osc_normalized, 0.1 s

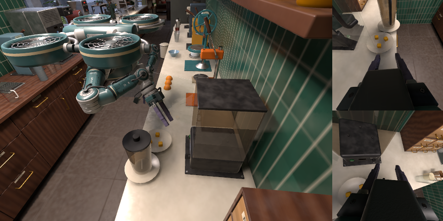R 362 -361 306, 55 -38 -74, -25 -92 29, 46. L 194 -36 168, 10 -79 -60, -99 -12 0, 44. Camera 424 -892 798, -10 77 -63, 99 11 -3

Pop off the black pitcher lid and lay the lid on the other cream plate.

[-0.117, -0.076, -0.010, 0.055, 0.050, -0.087, -0.15, 0.000, 0.000, 0.000, 0.000, 0.000, 0.000, -0.10]
